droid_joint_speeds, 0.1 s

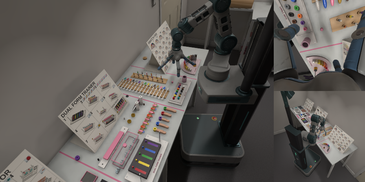R joints 109 -119 12 121 0 49 90, 318 -103 909, -3 -1 -100, 17 -99 1, 141, tips 0 -80 158, 124 0 138, 0 80 157, -124 0 138. Torso joints 578. Base. Camera 405 1003 1721, 15 -72 -68, -99 -11 -10

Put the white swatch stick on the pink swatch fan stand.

[-0.75, 0.17, 0.34, -0.24, -0.11, -0.05, 1.37, 0.12, 0.000, 0.000, 0.000, 0.000, 0.000, 0.000, 0.000, 0.000, 0.000, 0.000, 0.000, 0.000, 0.007, 0.000, 0.000, 0.00]
